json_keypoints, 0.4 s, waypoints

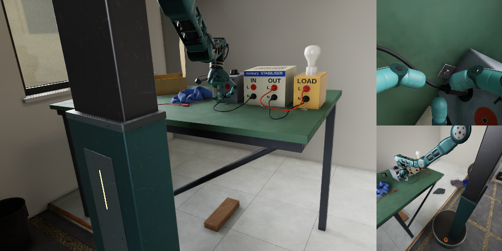R 601 207 37, 41 5 -91, 91 10 41, 30, tips 0 -26 137, 19 11 137, -19 11 137. Base. Camera -435 -523 305, 70 65 -30, 66 -74 -8
{"arm": {"points": [552.0, 201.0, 146.7, 578.3, 204.4, 27.0, 623.8, 209.3, 47.7], "thumb": [0.0, -26.4, 136.8], "index": [18.9, 10.9, 136.6], "middle": [-19.0, 11.0, 136.6]}, "base": [0.0, 0.0, 0.000]}

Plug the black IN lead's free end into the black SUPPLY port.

{"arm": {"points": [546.4, 199.2, 146.9, 578.8, 204.8, 29.1, 621.2, 209.1, 50.6], "thumb": [0.0, -23.6, 138.1], "index": [18.9, 11.2, 136.2], "middle": [-18.9, 11.2, 136.2]}, "base": [0.2, 0.0, 0.000]}
